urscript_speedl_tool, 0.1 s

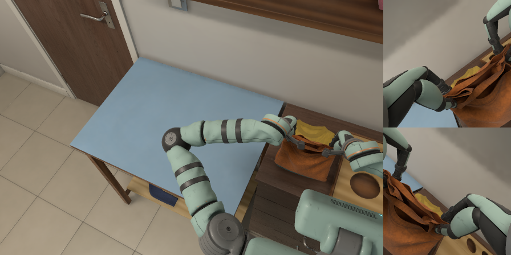R 361 898 486, -17 98 14, 37 -6 93, 2, tips 15 26 106, 20 40 105, 4 41 105. L 242 898 539, 21 98 -3, -43 7 -90, 3, tips 9 -26 105, 18 -40 105, 5 -43 107. Base. Camera 1125, -8 83 55, 100 10 0

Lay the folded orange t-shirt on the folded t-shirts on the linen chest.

speedl(in_tool([-0.004, 0.049, 0.011, 0.11, 0.01, 0.02]), a=5) # right
rq_move(255) # right
set_thumb([0.000, 0.000, 0.000]) # right
set_index([0.000, 0.000, 0.000]) # right
set_middle([0.000, 0.000, 0.000]) # right
speedl(in_tool([-0.010, -0.051, 0.020, -0.06, 0.00, -0.02]), a=5) # left
rq_move(255) # left
set_thumb([0.000, 0.000, 0.000]) # left
set_index([0.000, 0.000, 0.000]) # left
set_middle([0.000, 0.000, 0.000]) # left
set_base([0.000, 0.000, 0.00])
